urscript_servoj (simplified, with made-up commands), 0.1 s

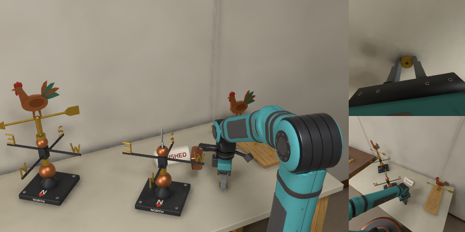R joints 29 -11 133 0 58 -69, 430 -204 15, 0 0 -100, -64 77 0, 31. Camera -389 770 992, 65 -59 -48, -67 -74 -1
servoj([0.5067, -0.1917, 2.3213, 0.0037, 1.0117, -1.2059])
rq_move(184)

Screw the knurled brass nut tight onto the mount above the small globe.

servoj([0.5257, -0.2138, 2.2836, 0.0036, 1.0726, -1.2334])
rq_move(255)
